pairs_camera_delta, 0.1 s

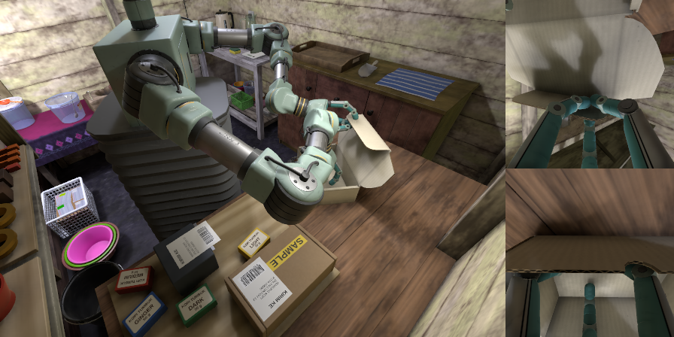R 230 51 799, 20 72 67, 43 -68 60, 49, tips 0 -34 145, 25 14 145, -30 17 147. L 312 -145 758, 95 31 -2, 8 -17 98, 9, tips 0 9 145, 3 -5 145, -19 -12 146. Base. Camera 1435, -6 -73 -68

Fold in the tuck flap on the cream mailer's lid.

R: position x=+0 y=+7 z=+7 rotation rx=+0.7 ry=+0.2 rz=-0.3 grip=+5 thumb thumb_x=+0 thumb_y=-1 thumb_z=+1 index index_x=+5 index_y=+4 index_z=+2 middle middle_x=+0 middle_y=+0 middle_z=+0 | L: position x=+2 y=+2 z=+2 rotation rx=+0.1 ry=-0.4 rz=+0.3 grip=-9 thumb thumb_x=+0 thumb_y=-14 thumb_z=-8 index index_x=-16 index_y=+10 index_z=-13 middle middle_x=+19 middle_y=+11 middle_z=-10 | base forward=+0 left=+0 turn_left=+0.0
